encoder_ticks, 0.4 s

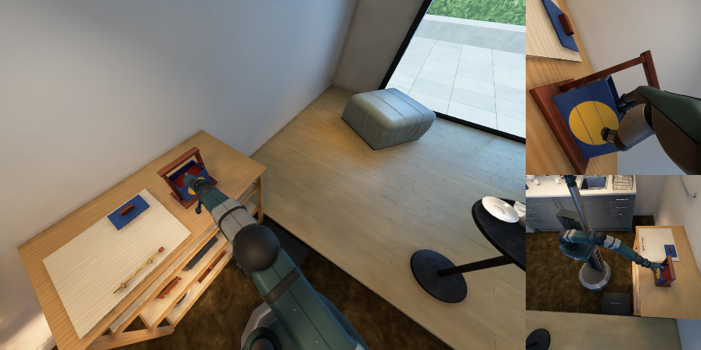R joints -96 70 56 -10 -30, -30 828 116, 24 52 -82, -49 80 36, 36, tips 17 32 122, 22 84 126, 4 81 126. Torso joints 711. Base. Head 58 52. Camera -20 237 815, 33 52 -79, 85 -53 0
951,2847,2688,1931,1712,36,17,32,122,22,84,126,4,81,126,711,0,0,2048,2708,2641

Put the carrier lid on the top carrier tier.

951,2843,2689,1933,1712,45,15,18,125,22,78,126,4,78,125,711,0,0,2048,2706,2640
